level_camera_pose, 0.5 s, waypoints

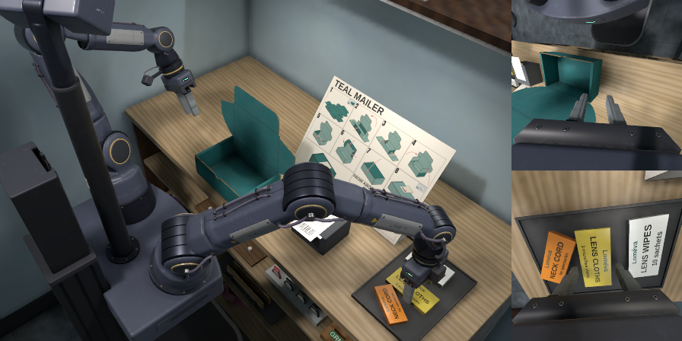R 389 1007 601, 6 99 -8, 78 0 62, 69. L -196 859 1116, 34 91 -24, -59 41 70, 34. Base. Camera 1043, 0 71 71, 100 1 0
R597752400506599492578500562069 L451715529534591476441541570034 B500500500

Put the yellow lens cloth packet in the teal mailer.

R597755400506599492578500562066
